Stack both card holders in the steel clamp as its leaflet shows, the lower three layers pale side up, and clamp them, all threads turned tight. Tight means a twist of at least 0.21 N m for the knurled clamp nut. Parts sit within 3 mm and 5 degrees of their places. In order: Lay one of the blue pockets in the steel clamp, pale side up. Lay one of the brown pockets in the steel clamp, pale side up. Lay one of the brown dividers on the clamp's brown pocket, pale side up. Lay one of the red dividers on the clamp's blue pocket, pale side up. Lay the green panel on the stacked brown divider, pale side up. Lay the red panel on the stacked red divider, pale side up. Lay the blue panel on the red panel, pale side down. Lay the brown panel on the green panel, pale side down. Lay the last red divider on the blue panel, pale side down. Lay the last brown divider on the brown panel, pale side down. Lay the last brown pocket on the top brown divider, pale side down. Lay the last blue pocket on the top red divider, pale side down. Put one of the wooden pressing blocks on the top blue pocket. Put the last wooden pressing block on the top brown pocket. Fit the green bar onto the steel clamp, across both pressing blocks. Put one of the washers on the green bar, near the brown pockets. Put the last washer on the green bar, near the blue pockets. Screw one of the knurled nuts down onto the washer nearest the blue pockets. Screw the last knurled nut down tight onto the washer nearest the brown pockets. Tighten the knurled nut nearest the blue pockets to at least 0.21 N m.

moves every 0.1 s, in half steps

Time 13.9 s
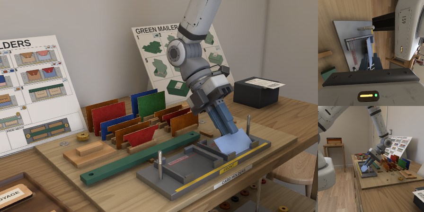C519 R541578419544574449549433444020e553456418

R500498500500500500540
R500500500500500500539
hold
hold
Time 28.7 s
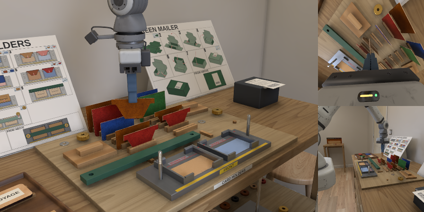C519 R484561431499600501501499600000e552447399

R532498466500590500500
R534498466500590498500
R534500466498590496500
R534500466493590490500
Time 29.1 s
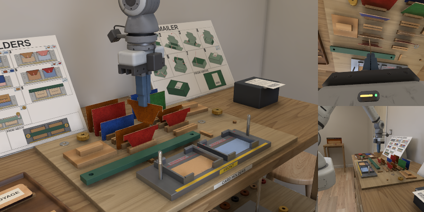C519 R491561424501600500564500577000e556443395

R536500463487590483500
R537500459484590473500
R539502459482588465500
R539508459483588457500
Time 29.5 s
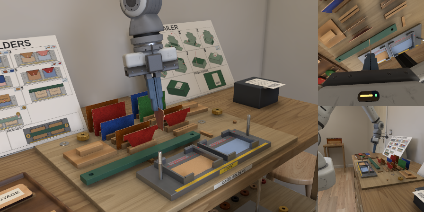C519 R499561415515598484597489521000e555444396

R539516459485586451500
R537522457490582447500
R537526459494578444500
R534528464498568446500
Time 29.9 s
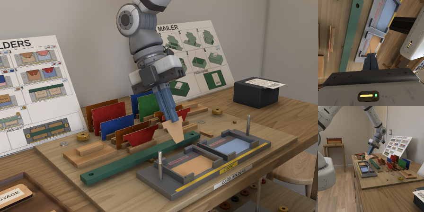C519 R508566406534586461581452465000e548451401

R528528470501554452500
R519522479502536464500
R511516487500522478500
R506510496501510490500
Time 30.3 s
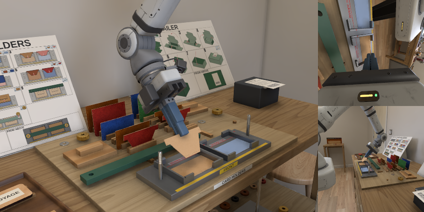C519 R512571401543575450551434445000e542457404

R504506500
R500502500500500500500
R500500500
hold
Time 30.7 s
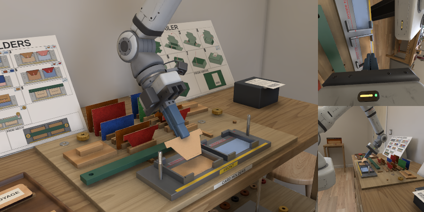C519 R512572401543574449549433444000e542458404

hold
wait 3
R502504498
R502508498
R504516496
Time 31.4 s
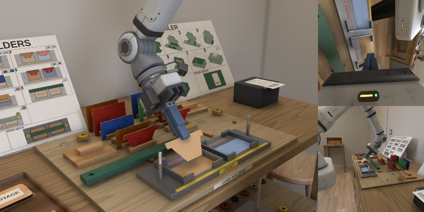C519 R513573401543574449549433444000e542458404

R504522494
R504522494
R504518496
R502512498
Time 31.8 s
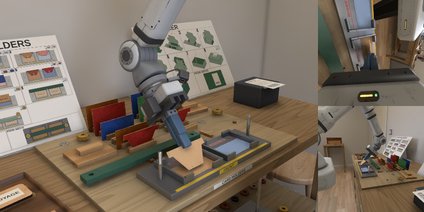C519 R513577400544574449549433444000e540460405

hold
R500500500
R502500500500500500540
R502500500500500500540
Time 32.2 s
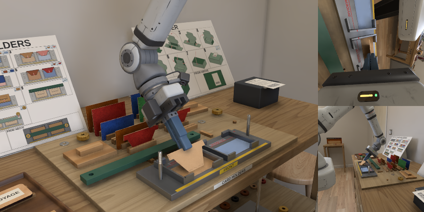C519 R514578400543574449549433444004e540461405

R500500500500500500540
R500498500500500500540
R500498500500500500540
R500500500500500500540
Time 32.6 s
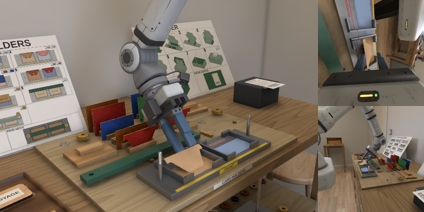C519 R513578400543574449549433444040e540461405

hold
hold
hold
hold
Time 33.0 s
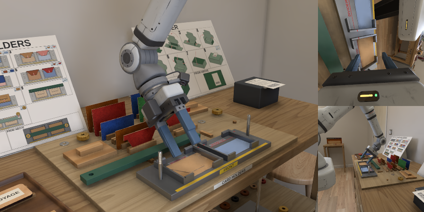C519 R513578400544574449549433444066e540461405

hold
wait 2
R500482500500500502460
R496466502502500504460
R485462515511500509460
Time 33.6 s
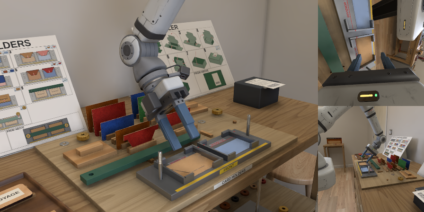C519 R513573400542576450551435443054e542458404

R470470530519500515464
R451486551532500526500
R436500566540500533500
R431504573545500537500
